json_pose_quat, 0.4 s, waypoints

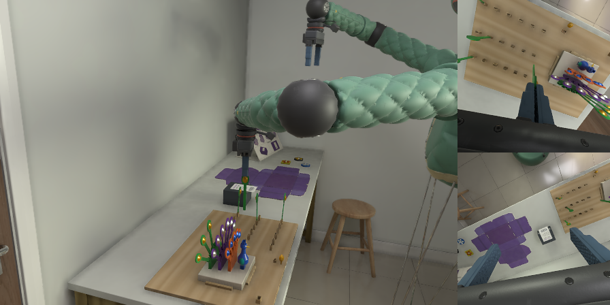R 633 -107 664, 0 0 -100, 0 100 0, 110. L 716 301 293, -2 0 -100, -35 94 0, 2. Camera 198 1366 688, 46 -84 -26, -87 -49 3
{"right": {"position": [0.633, -0.107, 0.664], "rotation": [0.001, 0.000, -1.000, 0.001], "gripper": 0.110}, "left": {"position": [0.716, 0.301, 0.293], "rotation": [0.009, 0.178, -0.984, 0.000], "gripper": 0.002}}

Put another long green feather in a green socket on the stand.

{"right": {"position": [0.633, -0.108, 0.664]}, "left": {"position": [0.730, 0.378, 0.303], "rotation": [0.004, 0.507, -0.862, 0.000], "gripper": 0.000}}
